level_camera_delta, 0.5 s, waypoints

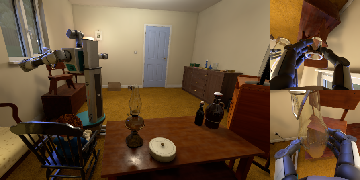R -1012 179 1966, -89 46 -4, -5 0 100, 65, tips 0 -44 145, 23 37 147, 0 39 147, -23 38 147. L -1143 156 1687, -17 83 53, -89 9 -44, 34, tips 0 26 144, 23 -14 146, 0 -26 146, -23 -19 146. Base. Camera 652, 1 28 96, 100 -2 0

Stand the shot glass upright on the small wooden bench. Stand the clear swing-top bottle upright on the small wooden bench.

R501499500500501500486t500525496i500486498m500486499r500485498 L501499500500500500486t500479493i500510496m500515495r500510497 B562529406
